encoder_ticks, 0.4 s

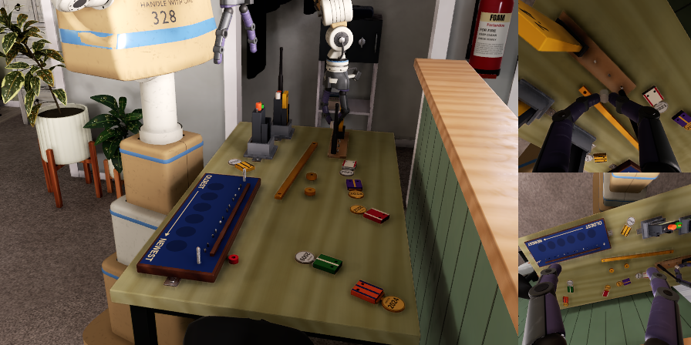R joints 131 10 -105 103 -73 37 94, 341 -108 333, 0 0 -100, 0 100 0, 126, tips 0 -74 146, 0 74 147. L joints 96 21 -122 78 -61 10 -57, 449 241 91, 1 0 -100, 90 -44 1, 10, tips 0 13 146, 0 -13 146. Torso joints 619. Base. Camera 920 -1023 533, -45 79 -42, 87 50 1
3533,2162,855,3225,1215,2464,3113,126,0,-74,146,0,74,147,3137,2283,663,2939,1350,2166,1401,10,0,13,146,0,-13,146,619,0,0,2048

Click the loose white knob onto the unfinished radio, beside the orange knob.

3533,2162,855,3225,1215,2464,3113,126,0,-74,146,0,74,147,3225,2297,767,3142,1236,2163,1709,0,0,0,141,0,4,138,619,0,0,2048
